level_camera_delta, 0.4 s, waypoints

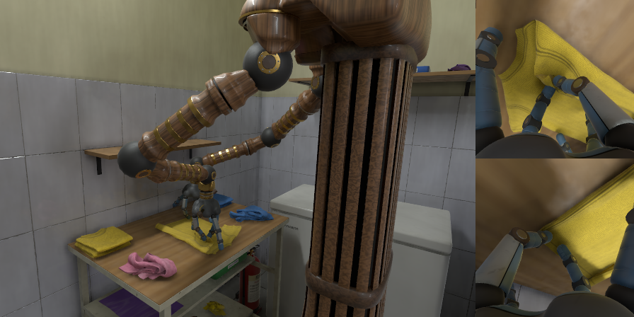R -234 570 1429, -10 99 -5, -61 -11 -78, 20, tips 0 -20 179, 146 0 158, 0 20 179, -146 0 157. L -126 558 1158, 0 100 0, -79 0 -61, 1, tips 0 9 180, 116 0 177, 0 -11 180, -115 0 177. Base. Camera 592, 0 17 98, 100 -3 0

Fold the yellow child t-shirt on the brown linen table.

R500500500500500500499t500500500i500500500m500500500r500500500 L496504496501498500499t500489494i500500500m500514492r500500500 B500500500
